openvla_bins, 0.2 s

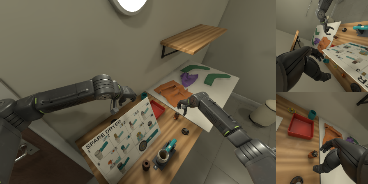R 299 129 759, 5 82 57, -19 -56 81, 50, tips 13 8 105, 20 70 105, 5 70 105, -8 34 56, -17 33 50. L -56 49 554, -16 50 85, -86 35 -37, 48, tips 13 -9 105, 20 -70 105, 5 -69 106, -8 -33 55, -18 -33 50. Base. Camera 760, 0 -72 -69

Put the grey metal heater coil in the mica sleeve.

127 129 140 142 128 104 160 128 128 128 128 128 128 128 128 128 128 128 128 128 128 128 128 128 128 128 128 128 152 128 128 128 128 128 128 128 128 128 128 128 128 128 128 128 128 128 128
